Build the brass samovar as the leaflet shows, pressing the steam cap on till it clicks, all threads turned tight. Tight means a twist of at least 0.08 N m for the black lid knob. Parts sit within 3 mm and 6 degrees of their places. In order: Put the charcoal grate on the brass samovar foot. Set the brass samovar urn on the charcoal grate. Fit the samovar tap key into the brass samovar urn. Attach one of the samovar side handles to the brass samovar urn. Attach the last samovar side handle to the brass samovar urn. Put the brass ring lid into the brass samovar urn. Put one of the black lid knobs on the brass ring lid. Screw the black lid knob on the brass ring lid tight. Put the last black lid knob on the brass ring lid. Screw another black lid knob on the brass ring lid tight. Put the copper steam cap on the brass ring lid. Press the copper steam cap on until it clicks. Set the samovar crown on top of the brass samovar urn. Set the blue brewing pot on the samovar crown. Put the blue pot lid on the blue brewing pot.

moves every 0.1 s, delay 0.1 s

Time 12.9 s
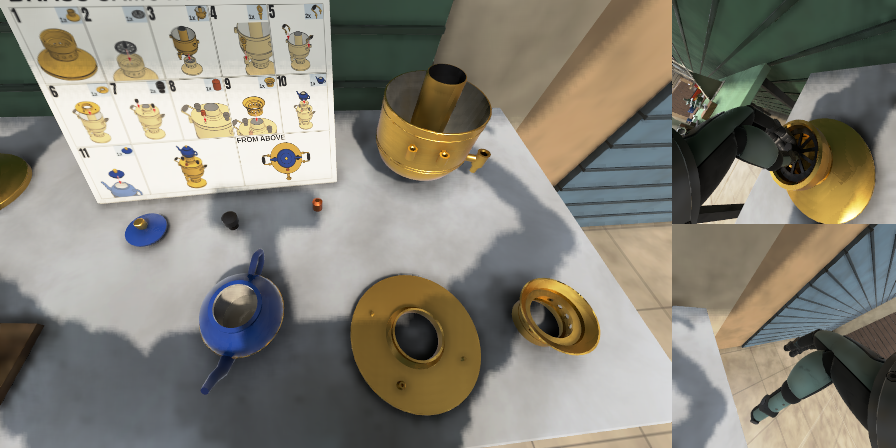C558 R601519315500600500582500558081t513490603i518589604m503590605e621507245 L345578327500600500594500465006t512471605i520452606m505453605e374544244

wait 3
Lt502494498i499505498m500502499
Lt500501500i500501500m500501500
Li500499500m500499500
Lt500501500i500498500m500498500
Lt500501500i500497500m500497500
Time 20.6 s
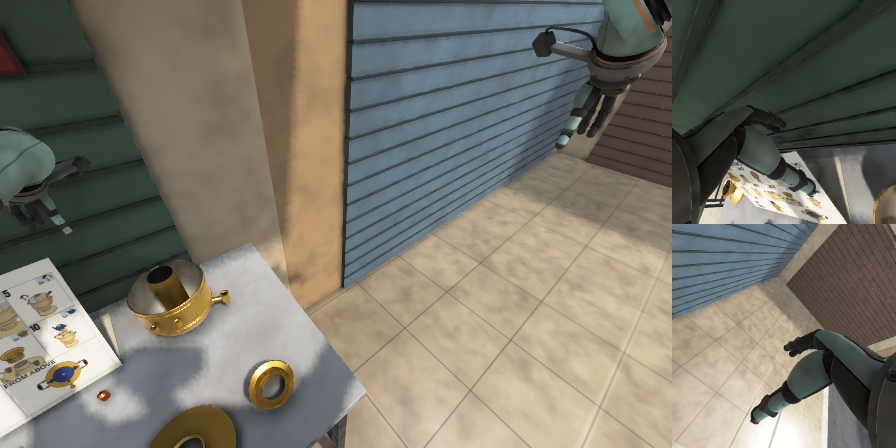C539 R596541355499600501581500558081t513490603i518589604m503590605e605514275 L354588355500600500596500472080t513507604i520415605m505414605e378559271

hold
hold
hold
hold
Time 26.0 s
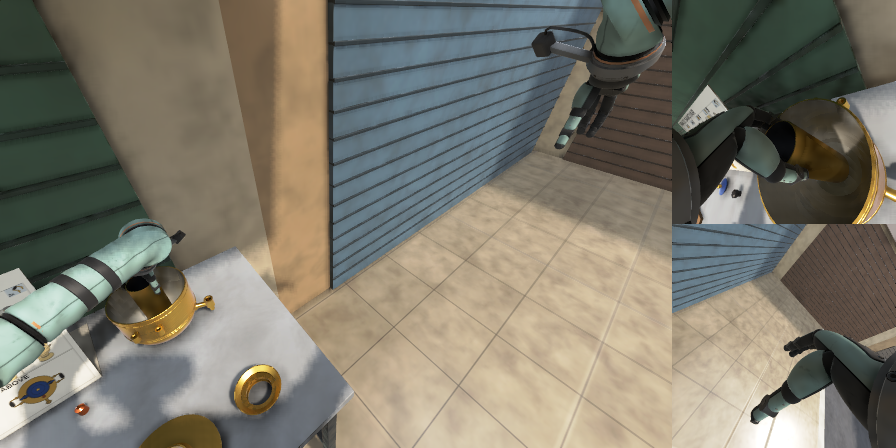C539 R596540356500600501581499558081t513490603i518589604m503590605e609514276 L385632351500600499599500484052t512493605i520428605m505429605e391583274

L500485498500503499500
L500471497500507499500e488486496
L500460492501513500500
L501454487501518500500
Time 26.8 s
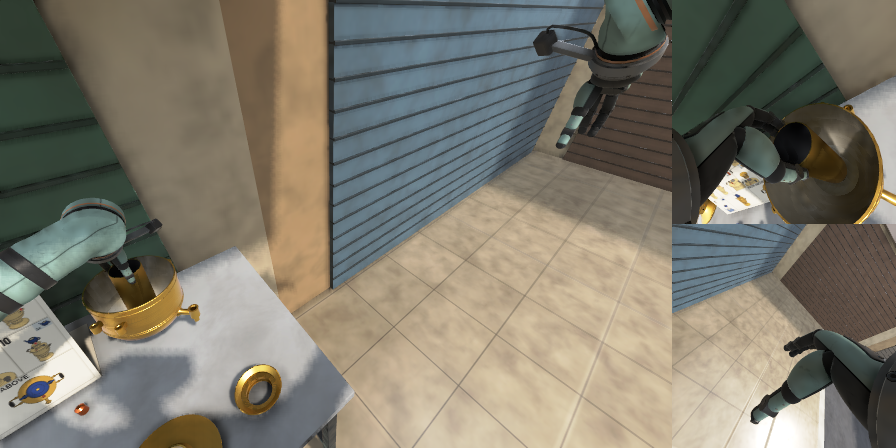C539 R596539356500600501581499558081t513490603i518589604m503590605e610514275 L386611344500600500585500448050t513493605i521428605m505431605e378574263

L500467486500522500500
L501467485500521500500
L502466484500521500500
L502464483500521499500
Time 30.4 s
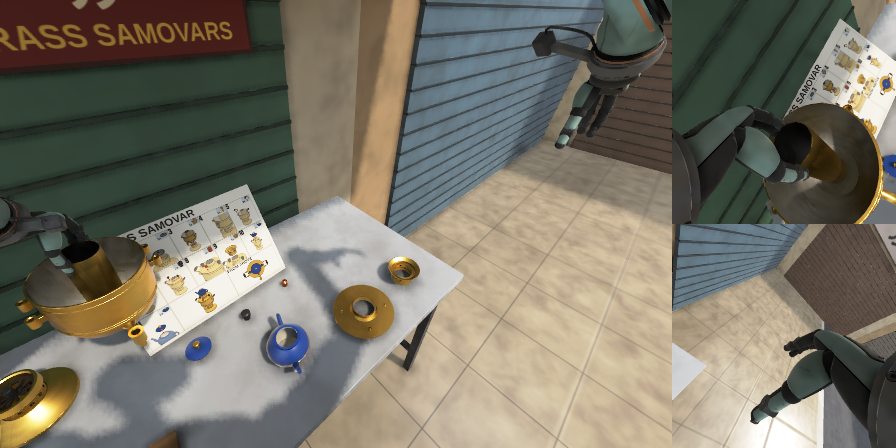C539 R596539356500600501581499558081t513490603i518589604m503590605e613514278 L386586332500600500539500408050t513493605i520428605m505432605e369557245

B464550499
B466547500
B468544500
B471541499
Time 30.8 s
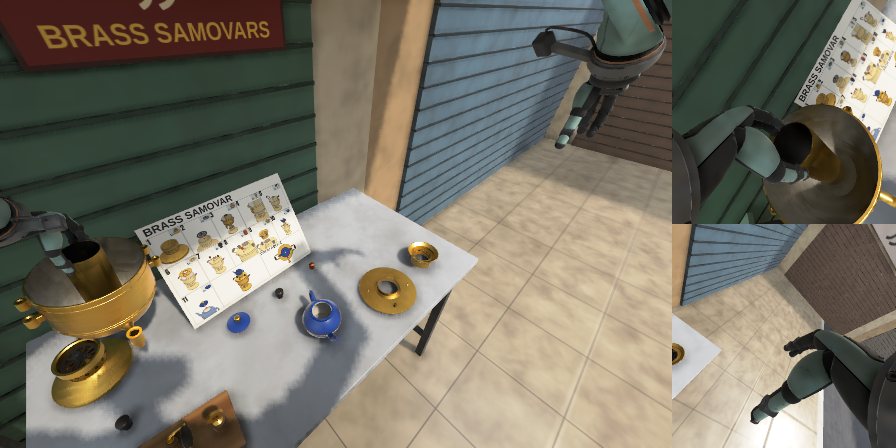C539 R597539356500600501581499558081t513490603i518589604m503590605e613514278 L386586332500600500539500408050t513493605i520428605m505431605e369557245

B473537499
B476533499
B479529500
B483524500
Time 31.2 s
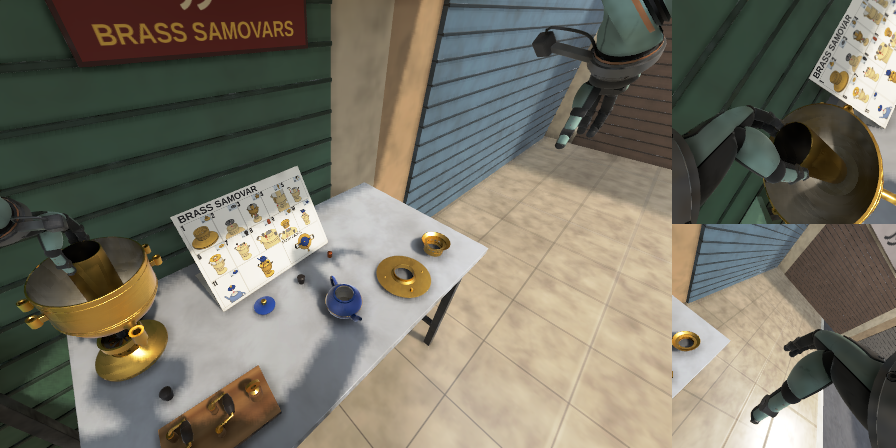C539 R597539356500600501581499558081t513490603i518589604m503590605e612514277 L387586332500600500539500408050t513493605i520428605m505432605e369557245

Lt501464491 B486519500
B489516499
B492511499
B496506500
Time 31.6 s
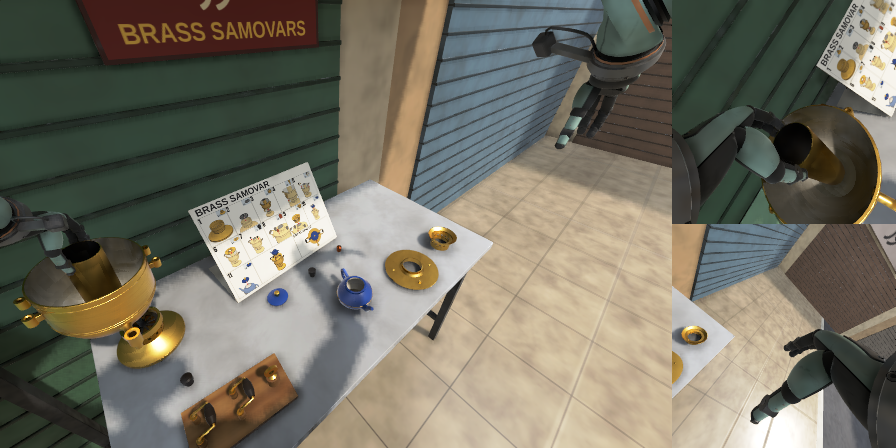C539 R597539356500600501581499558081t513490603i518589604m503590605e611514277 L387586332500600500539500408050t511493605i520428605m505431605e368557244

hold
hold
hold
Lt504464491i498521497
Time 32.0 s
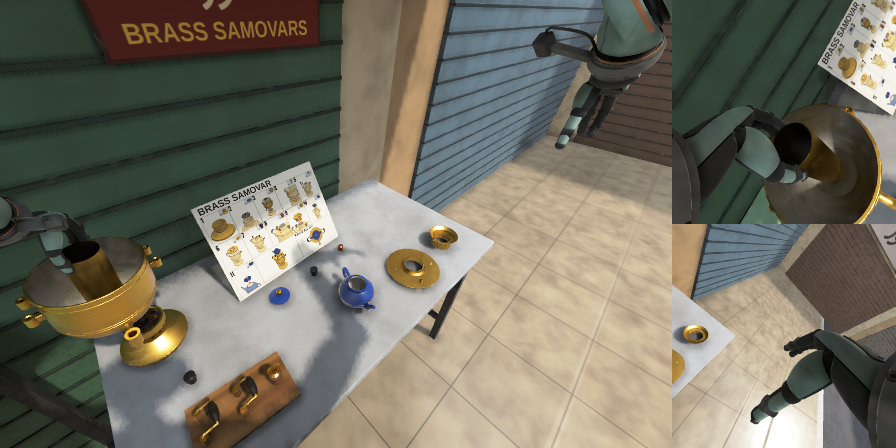C539 R597540356500600501581499558081t513490603i518589604m503590605e610514276 L387586332500600500539500408050t511492605i520428605m505431605e367557243

hold
hold
hold
hold
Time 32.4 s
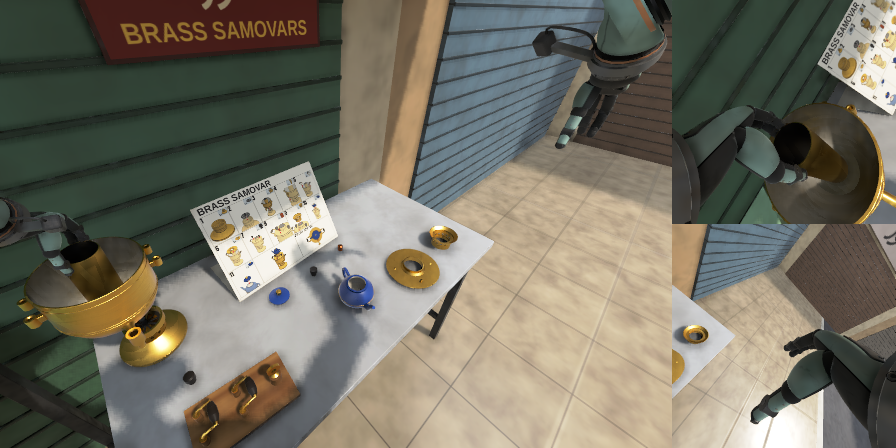C539 R596539356500600501581499558081t513490603i518589604m503590605e610514275 L386585331500600500539500408050t511492605i521428605m505431605e366557242

Lt505464491
hold
L500500502500502500500
L495513511500506500500
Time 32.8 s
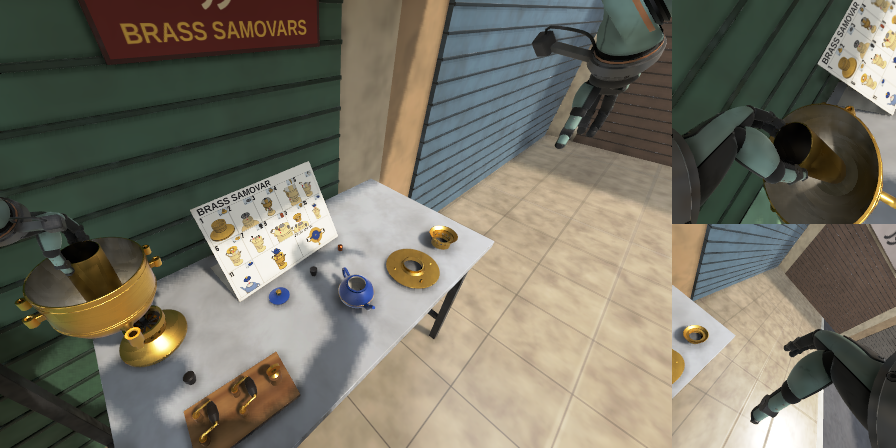C539 R596539356500600501581499558081t513490603i518589604m503590605e610514275 L386586332500600500539500408050t512493605i521428605m505432605e366557242

L492525518501509500500
L491531519501512500500
L492532515501512500500
L496530509501508500500
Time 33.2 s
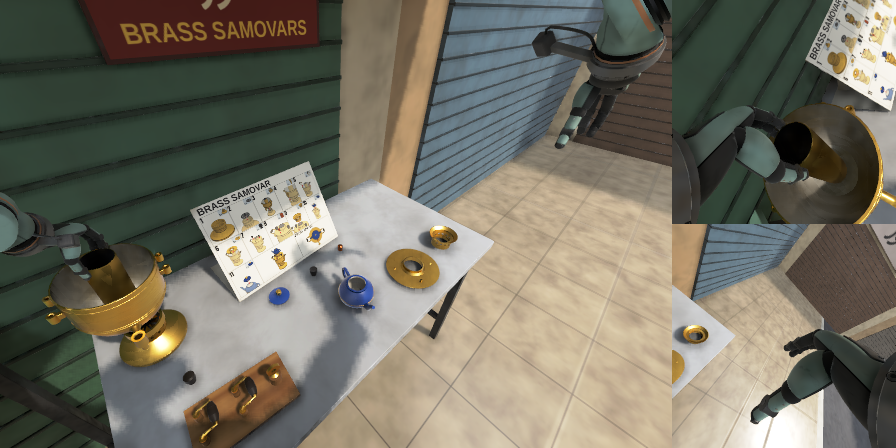C539 R596539356500600501581499558081t513490603i518589604m503590605e610514275 L382599340500600500525500403050t512493605i521428606m505432605e368566245

L499521503501504501500
L501507499
L502496498500501500500
hold
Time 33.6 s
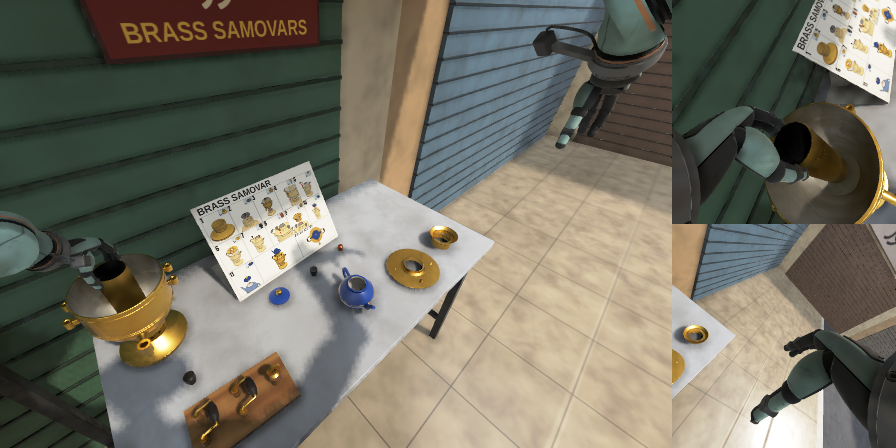C539 R596539356500600501581499558081t513490603i518589604m503590605e610514275 L381609342500600500519501402050t512493605i521428605m505432605e370573246

hold
hold
L503497499499497500500
L504499498499495500500t505464491
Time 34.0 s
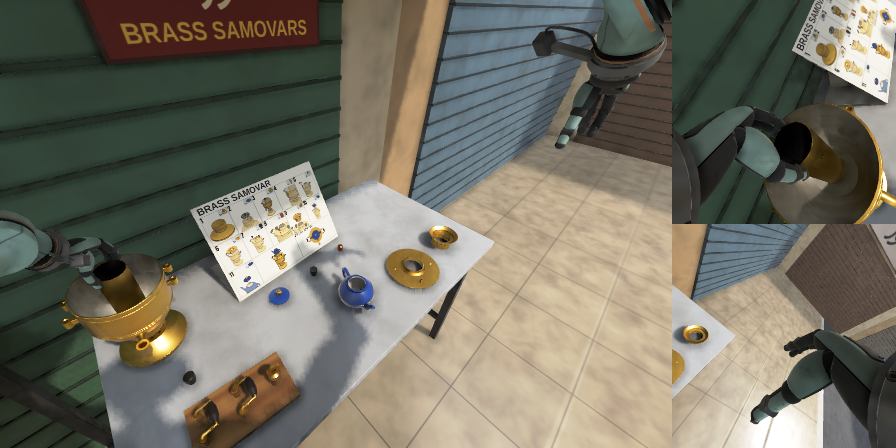C539 R596539356500600501581499558081t513490603i518589604m503590605e610514275 L381609342500600500519500402050t512493605i521428606m505432605e370573246

L500498497499496500500
L495498497
L493498497
L494497497
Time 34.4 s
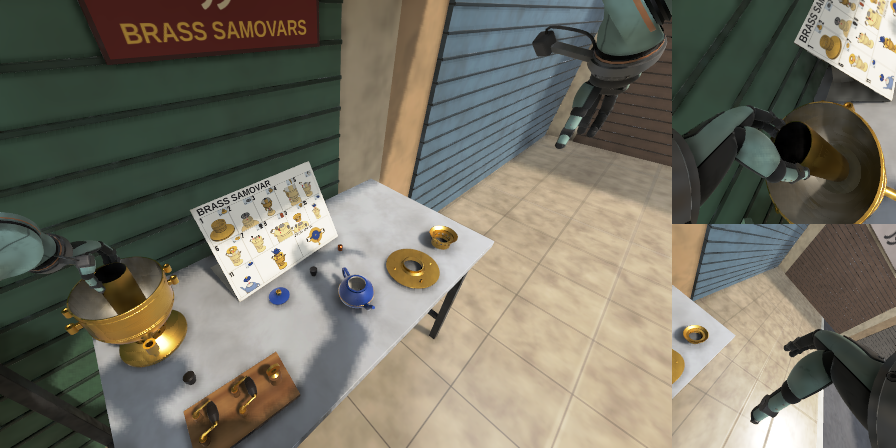C539 R596539356500600501581499558081t513490603i518589604m503590605e610514275 L380611341500600499524498403050t514493605i521428605m505432605e370573246

L498496497
hold
hold
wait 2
L501498498t501481498i498511499m501506499
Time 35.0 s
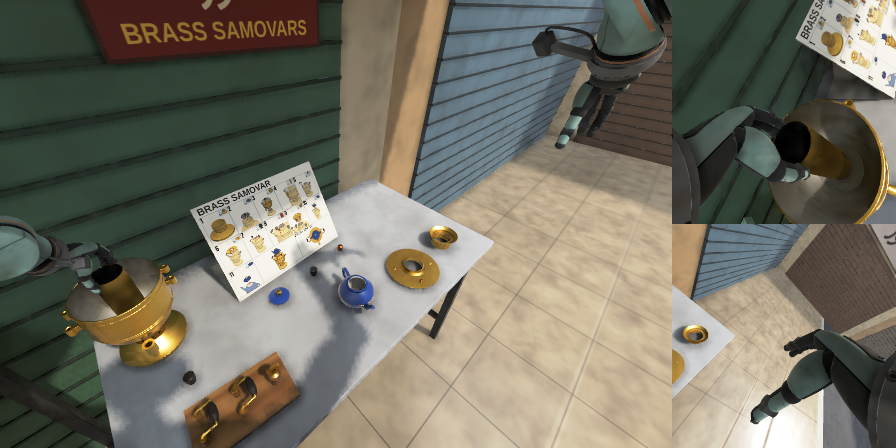C539 R596539356500600501581499558081t513490603i518589604m503590605e610514275 L379611341500600499524499403050t514493605i521428605m505432605e370573246

Lt501500500i500500501m500501500
Lt500501500i500499500m500499500
Lt500502500i500499500m500499500
L501498499t500502500i500499500m500498500
Lt500502500i500498500m500498500
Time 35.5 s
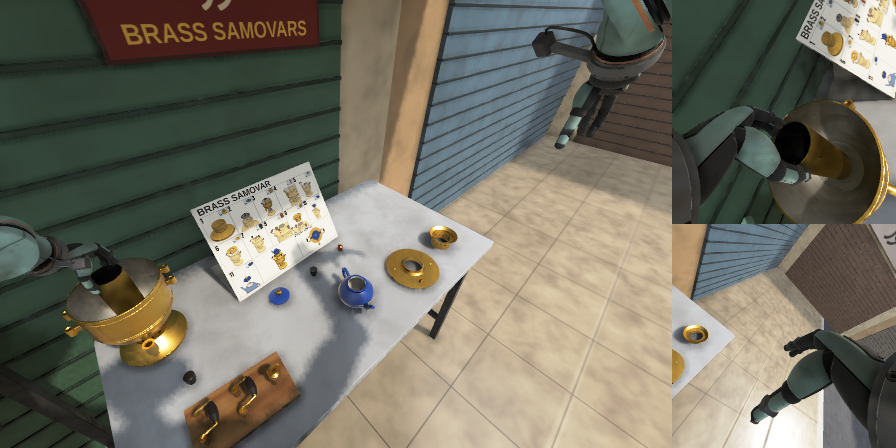C539 R596539356500600501581499558081t513490603i518589604m503590605e610514276 L379611341500600499524499403055t514495605i521425606m504430605e370573246

Lt500507500i500492500m501493500
Lt499511499i499488499m501486499
Lt499508499i499492499m501487499
Lt499504500m500494500
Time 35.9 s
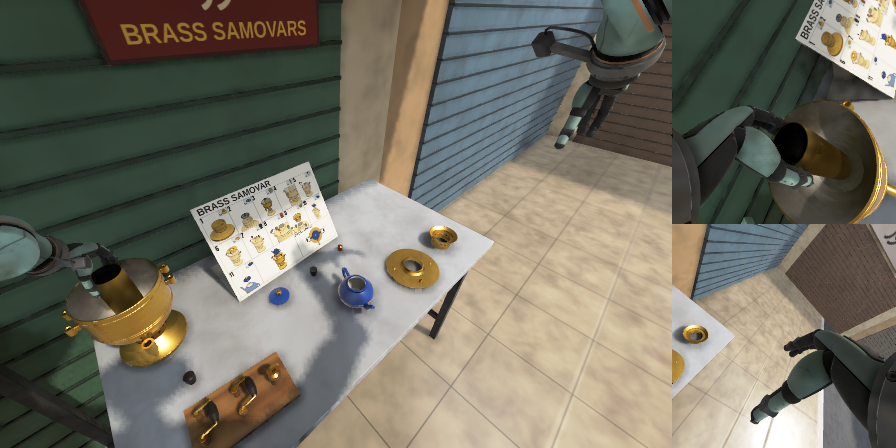C539 R596540356500600501581499558081t513490603i518589604m503590605e610514276 L379611341500600499524499403070t514502605i521416606m505421605e369573246

Li500501500
Li500502500m500502500
Lt500499500
Lm500501500
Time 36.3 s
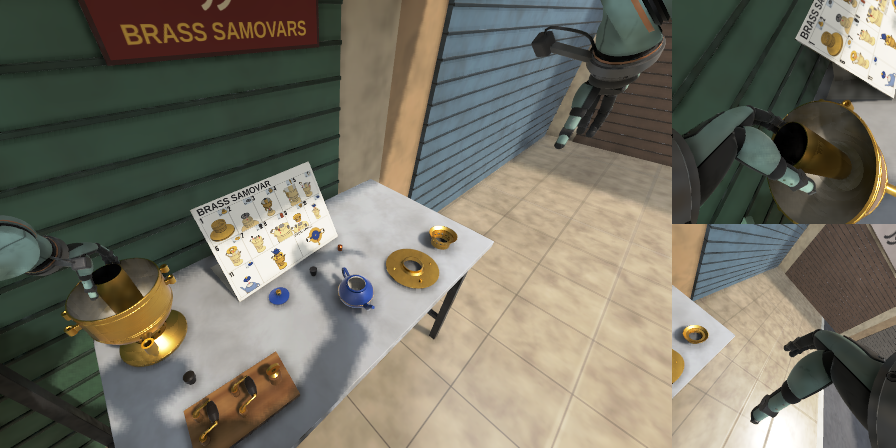C539 R596540356500600501581499558081t513490603i518589604m503590605e609514276 L379611341500600499524499403078t513506605i520415605m505416605e369573246

hold
hold
L500487499t500497500i500504500m500503500
L502475500t500492500i500510500m500509500
L508469502t500488500i500513500m500512500
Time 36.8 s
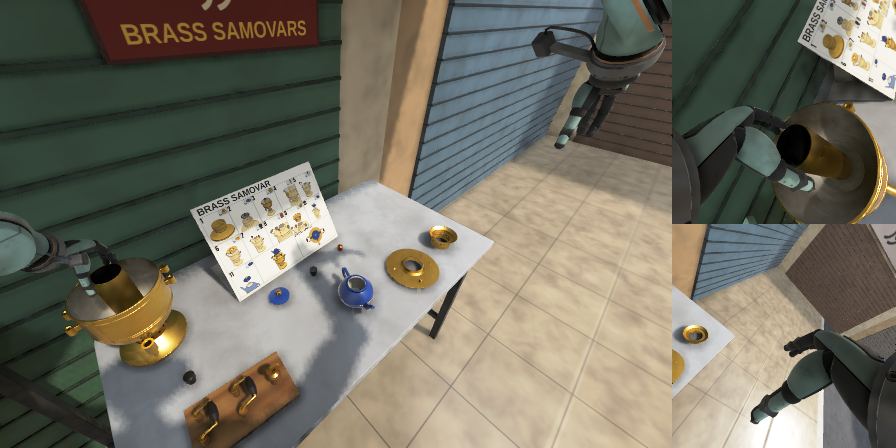C539 R596539356500600501581499558081t513490603i518589604m503590605e610514276 L379608341500600499524499403072t513503605i520419605m505418605e369572246

L516470505501499500500t500489500i500513500m500512500
L530484512502498501500t500489500i500513500m500512500
L542500517502497501500t500489500i500512500m500512500
L547508520503496501500t500489500i500505500m500511500
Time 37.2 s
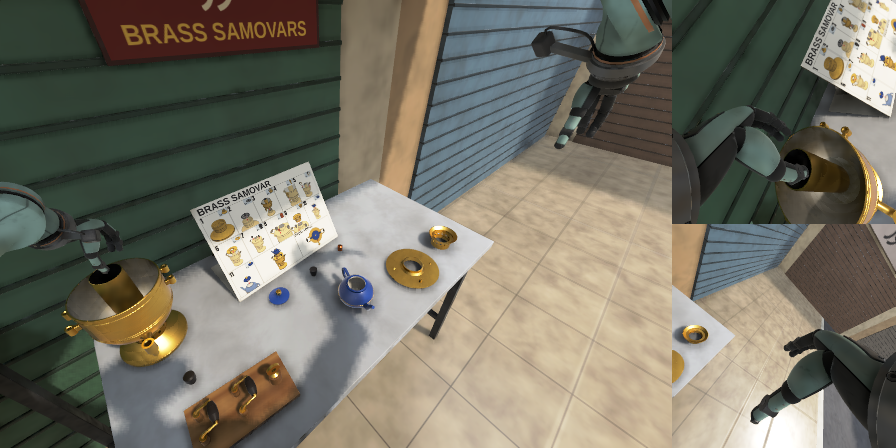C539 R596539356500600501581499558081t513490603i518589604m503590605e609514276 L388599346499600500526501403043t513490605i520435605m505433605e370569252

L547512520504496501500t500491500i500505500m500505500
L547514519504496501500t500497500m500503500
L547514517504495501500t500501500i500501500
L548515515504495501500t500492498i499504499m500505499
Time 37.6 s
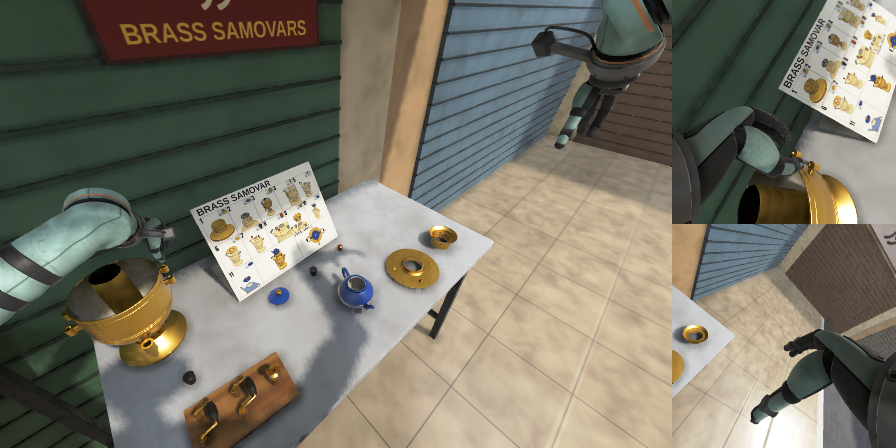C539 R596540356500600501581499558081t513490603i518589604m503590605e609514276 L409605354498600505533506406027t513481605i520442605m505441605e379576264

L548517511504495501500t500498500i500501500m500501500
L548519503505495501500t500493498i500503499m500503499
L547520495505495502500t500502501i500499501m500498501
L545520485504495502500
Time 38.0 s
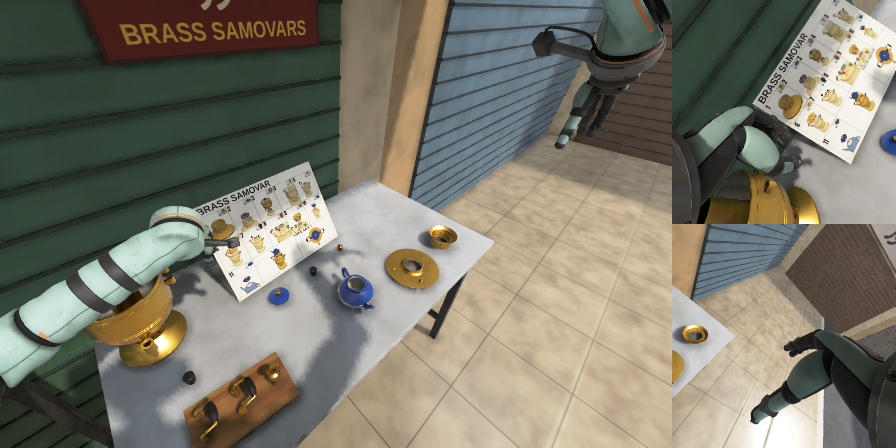C539 R596540356500600501581499558081t513490603i518589604m503590605e609514276 L427613359495599510539511409021t513477604i520443605m505444605e392584275

L542520476504494502500
L536520467504494502500t500501500
L531519462504495502500
L527518458503495502500
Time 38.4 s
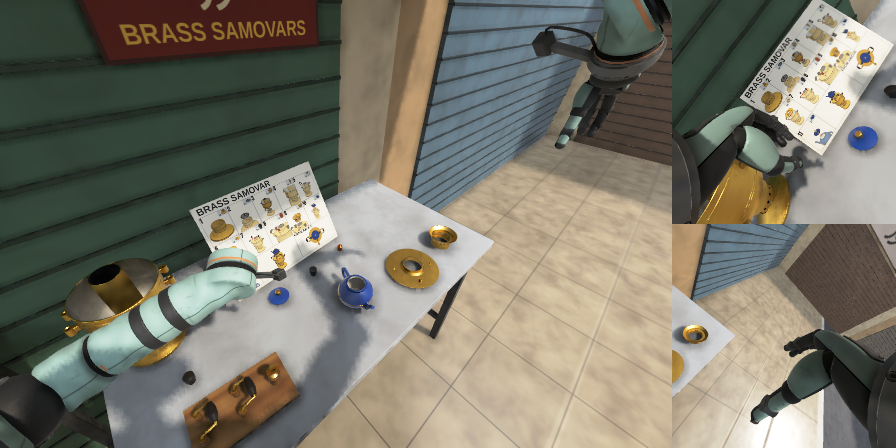C539 R596540356500600501581499558081t513490603i518589604m503590605e609514276 L447623347490598517547520414024t513479605i520442606m505442606e403596275

L525518456503495502500
L524518456503495502500e522532476
L523519456503495502500e523530474
L522521456502496502500e523528472
